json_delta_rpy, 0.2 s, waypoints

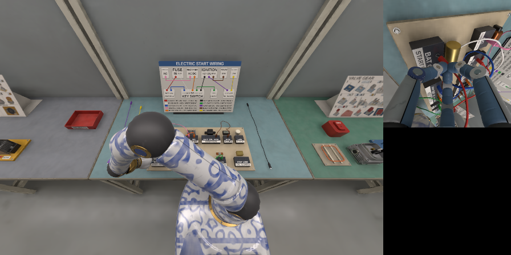R 294 359 78, 50 -29 -82, 71 -41 58, 0, tips 0 -7 147, 7 5 145, -7 5 145. Base. Head 0 55. Camera 12 151 770, 57 0 -82, 0 -100 0

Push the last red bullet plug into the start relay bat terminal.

{"arm": {"position": {"x": -6.4, "y": 3.4, "z": -1.6}, "rotation": {"roll": 1.5, "pitch": 2.5, "yaw": 0.0}, "thumb": {"thumb_x": 0.0, "thumb_y": -1.0, "thumb_z": 0.0}, "index": {"index_x": -12.6, "index_y": -3.9, "index_z": -7.2}, "middle": {"middle_x": 12.3, "middle_y": -3.6, "middle_z": -6.9}}, "base": {"forward": 0.0, "left": -0.4, "turn_left": 0.0}}
